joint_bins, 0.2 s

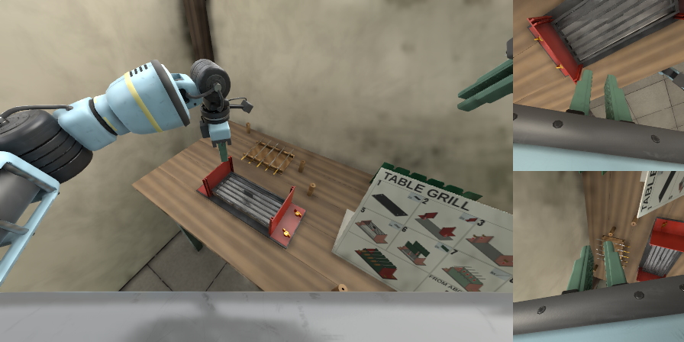R joints 105 65 -43 112 86 -112 -29, 442 -379 452, 47 1 -88, -83 34 -44, 16. L joints 106 22 -82 81 -91 98 -15, 531 99 241, -1 0 -100, -97 -26 1, 18. Torso joints 482. Base. Head 0 47. Camera 139 -1 584, 69 0 -73, 0 -100 0

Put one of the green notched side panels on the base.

128 127 128 128 128 128 128 36 128 128 128 128 128 128 128 41 128 129 124 130 128 128
